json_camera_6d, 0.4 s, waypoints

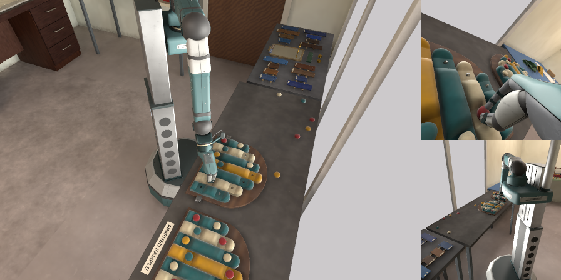R 1 162 1130, -2 68 74, 20 73 -66, 2, tips 15 33 124, 16 58 125, 6 44 73. Base. Camera 997, 2 -67 -74
{"arm": {"position": [0.001, 0.162, 1.130], "rotation": [0.980, -0.133, 0.148, 0.198, 0.725, -0.659], "gripper": 0.002, "thumb": [0.015, 0.033, 0.124], "index": [0.016, 0.058, 0.125], "middle": [0.006, 0.044, 0.073]}, "base": [0.000, 0.000, 0.000]}

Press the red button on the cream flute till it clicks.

{"arm": {"position": [0.002, 0.149, 1.120], "rotation": [0.980, -0.133, 0.150, 0.199, 0.731, -0.653], "gripper": 0.021, "thumb": [0.015, 0.021, 0.125], "index": [0.015, 0.073, 0.125], "middle": [0.006, 0.044, 0.074]}, "base": [0.000, 0.000, 0.000]}
